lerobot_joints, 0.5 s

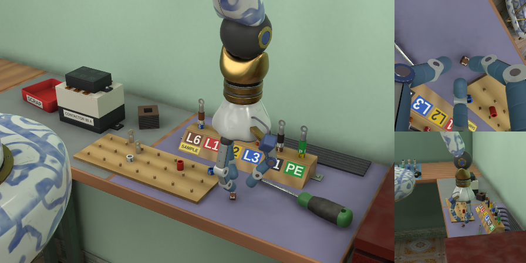R joints 30 45 11 112 -19 25 -124, 456 -154 760, 0 0 -100, -48 88 0, 24, tips 0 -20 146, 17 10 147, -17 10 147. Torso joints 519. Base. Camera -151 -544 1243, 69 54 -48, 62 -78 1
{"j1.pos": 29.8, "j2.pos": 45.1, "j3.pos": 10.5, "j4.pos": 111.9, "j5.pos": -18.5, "j6.pos": 24.6, "j7.pos": -124.2, "grip.pos": 17, "thumb_x.pos": 0.0, "thumb_y.pos": -20.3, "thumb_z.pos": 146.4, "index_x.pos": 17.4, "index_y.pos": 10.0, "index_z.pos": 146.6, "middle_x.pos": -17.4, "middle_y.pos": 10.2, "middle_z.pos": 146.6, "t1.pos": 518.6, "forward.pos": 0.0, "left.pos": 0.0, "turn_left.pos": 0.0}

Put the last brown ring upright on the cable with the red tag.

{"j1.pos": 28.4, "j2.pos": 49.0, "j3.pos": 8.5, "j4.pos": 110.7, "j5.pos": -18.1, "j6.pos": 21.7, "j7.pos": -120.8, "grip.pos": 17, "thumb_x.pos": 0.0, "thumb_y.pos": -20.8, "thumb_z.pos": 146.6, "index_x.pos": 17.8, "index_y.pos": 10.3, "index_z.pos": 146.5, "middle_x.pos": -17.7, "middle_y.pos": 10.3, "middle_z.pos": 146.5, "t1.pos": 518.6, "forward.pos": 0.0, "left.pos": 0.0, "turn_left.pos": 0.0}
